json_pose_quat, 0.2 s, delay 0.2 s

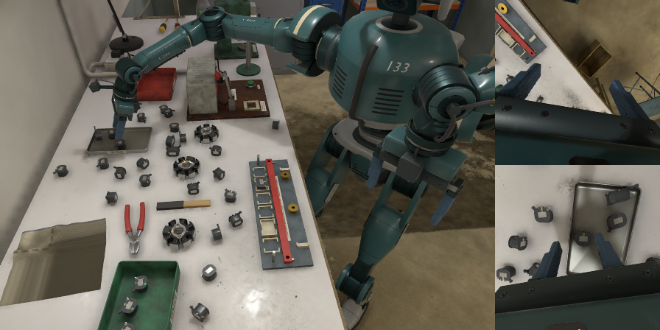R 487 -618 883, 33 -17 -93, -39 -92 3, 53. L 351 225 1101, 0 0 -100, 0 100 0, 110. Base. Camera 847 340 1568, -52 -53 -67, -71 71 -1
{"right": {"position": [0.487, -0.618, 0.883], "rotation": [0.051, 0.963, -0.192, 0.184], "gripper": 0.053}, "left": {"position": [0.351, 0.225, 1.101], "rotation": [0.001, -0.001, 1.000, 0.000], "gripper": 0.110}, "base": [0.000, 0.000, 0.000]}

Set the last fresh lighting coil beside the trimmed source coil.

{"right": {"position": [0.495, -0.710, 0.867], "rotation": [0.057, 0.942, -0.193, 0.267]}}
